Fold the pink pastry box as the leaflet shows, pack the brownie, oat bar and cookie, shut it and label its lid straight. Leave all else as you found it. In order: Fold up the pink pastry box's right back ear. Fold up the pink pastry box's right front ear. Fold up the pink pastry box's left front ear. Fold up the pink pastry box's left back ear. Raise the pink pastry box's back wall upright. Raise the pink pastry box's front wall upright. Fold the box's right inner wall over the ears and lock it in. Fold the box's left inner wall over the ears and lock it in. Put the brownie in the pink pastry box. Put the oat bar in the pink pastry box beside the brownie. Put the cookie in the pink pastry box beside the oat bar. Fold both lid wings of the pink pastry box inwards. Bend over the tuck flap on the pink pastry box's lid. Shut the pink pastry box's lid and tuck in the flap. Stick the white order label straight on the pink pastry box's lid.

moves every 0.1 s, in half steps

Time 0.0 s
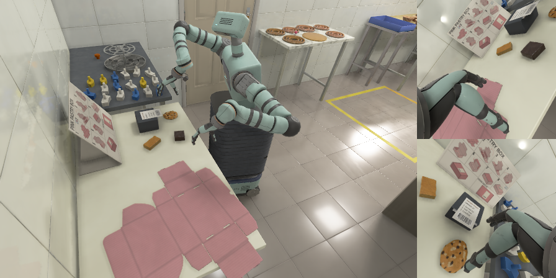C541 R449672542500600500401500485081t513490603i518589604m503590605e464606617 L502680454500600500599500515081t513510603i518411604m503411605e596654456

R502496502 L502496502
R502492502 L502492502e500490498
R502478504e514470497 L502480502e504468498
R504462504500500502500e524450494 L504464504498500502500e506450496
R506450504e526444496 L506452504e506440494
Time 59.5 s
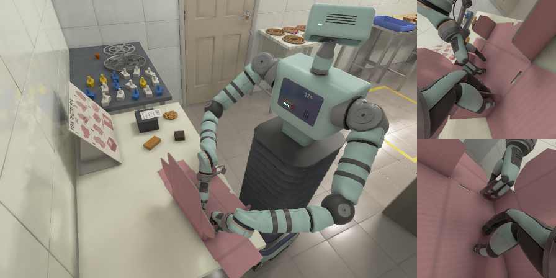C541 R502710389490599500490499400030t512518604i518561605m504561605e511656484 L514706360484598489558500419000t511469604i517459604m504459604e603650350

hold
Rt500503501
Rt501503500 L498512496
L498516496t508471484
L498520494
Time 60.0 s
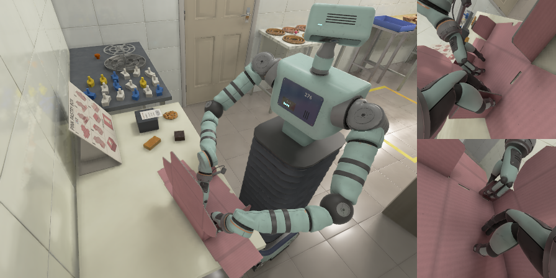C541 R502710389490599500490499400030t512518605i518561606m504561605e511656484 L514707361485598489558500418000t512469604i517459604m504459604e602650350

L498520494
L498518494
Rt501502500
Lt504471485i499516491m500510496
hold
R494528502
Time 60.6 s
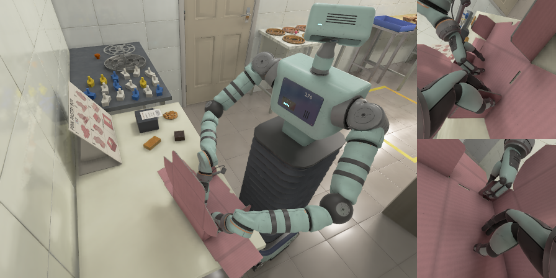C541 R502710389490599499490498400030t512518605i518561606m504561605e511656484 L514707361485598489558500419000t512468603i517459604m506459604e602650350

L498518494
R498498498502500500500t501500500i500502500m500502500
R511480507504498498500t502493500i500509500m500508500 L498522494
R527464518504496496500t501489500i500510499m500509500
R550468527503488490500t500491500 L502522496
R566482528505478482500t499495500i500503500
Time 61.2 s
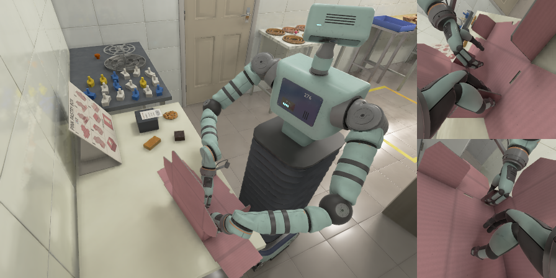C541 R508704393494600501495501400047t514510605i518570605m504569606e510655488 L514708360485598489558500419000t512468603i517459604m506459604e602650350

R576494527506474476500
R580498527508474475500m500501500
R580498527508474475500i500499500
R580500527506472476500 L502524496
R582500525506472476500
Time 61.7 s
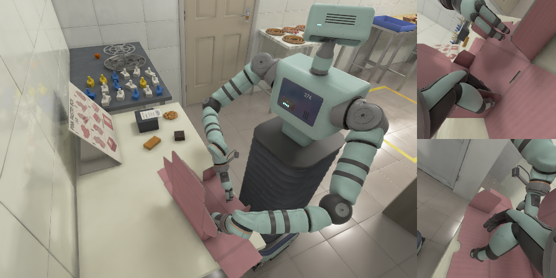C541 R531703401514599508520505402050t513508605i518571605m504571606e509656491 L514708360485598489558500419000t512468603i517459604m506459604e602650350

R576500523506476476500
R545500513505484484500
R514500503
hold
hold
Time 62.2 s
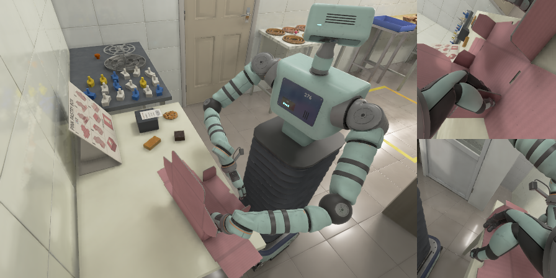C541 R542703404523596513532505406050t513508605i518571605m504571605e510657491 L514708360485598489558500419000t512468603i517459604m506459604e602650350

Ri500501500
Rt513506501i500509499m500504500
Rt536526494i501524495m500513501
Rt545546481i503536487m500534497
Rt530559466i504536481m500545487
Rt500556463i503522485m500537484
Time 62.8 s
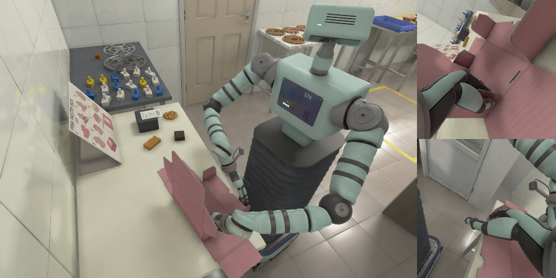C541 R542703404523596513532505406043t562550588i521607594m504604603e510657491 L514708360485598489558500419000t512468603i517459604m506459604e602650350

Rt488536475i502511490m500520487
Rt489516489i501506494m500509492
Rt492504499i501500500m500498501
Rt494495507i501491508m500458517
Rt490489512i501480516m501418499
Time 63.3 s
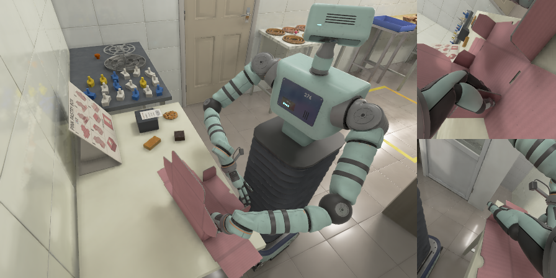C541 R542703404523596513532505406017t547584567i523615587m503612598e510657491 L514708360485598489558500419000t512468603i517459604m506459604e602650350

Rt485484512i501478515m501421464
Rt484487508i501484509m500454451
Rt488493504m500488468
Rt494497501i500497501
Rt498497501m500500494
